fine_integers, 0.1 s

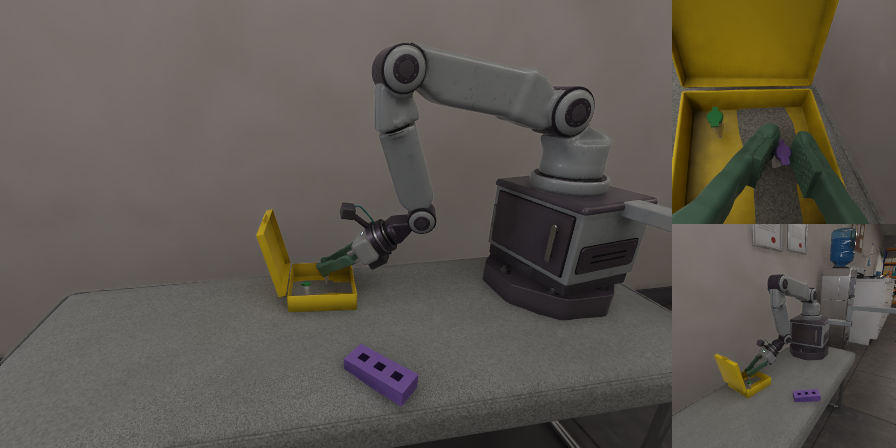R 428 -134 56, 68 -47 -57, -57 -82 -1, 10. Camera 600 477 395, -28 -89 -37, -95 30 -1
42839,-13449,5565,24448,-7698,12849,1001

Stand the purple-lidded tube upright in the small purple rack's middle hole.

42824,-11576,8182,24695,-7290,12974,742
